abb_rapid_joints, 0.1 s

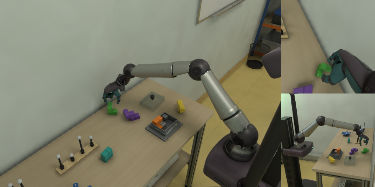R joints 2 52 27 57 -9 41 -22, 734 194 103, -1 -1 -100, 81 59 -2, 32, tips 15 15 124, 15 79 125, 6 44 74, -10 40 66, -21 39 60. Torso joints 620. Base. Camera -112 839 1008, 54 -56 -63, -72 -69 -1
MoveAbsJ [1.6,51.8,27.0,57.0,-8.8,40.8,-22.0], vmax, fine, tool0;
g_MoveTo 31.8;
Set_thumb [15.1,14.6,124.2];
Set_index [15.2,79.3,125.3];
Set_middle [6.2,43.6,74.1];
Set_ring [-9.9,40.2,66.4];
Set_little [-21.5,39.4,59.8];
Set_torso [620.1];
Set_base [0.0,0.0,0.0];

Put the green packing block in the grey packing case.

MoveAbsJ [3.0,59.0,32.9,47.2,-7.9,47.0,-34.6], vmax, fine, tool0;
g_MoveTo 32.1;
Set_thumb [15.2,14.3,124.2];
Set_index [15.3,79.5,125.3];
Set_middle [6.2,43.6,74.2];
Set_ring [-10.0,40.2,66.5];
Set_little [-20.4,39.4,59.0];
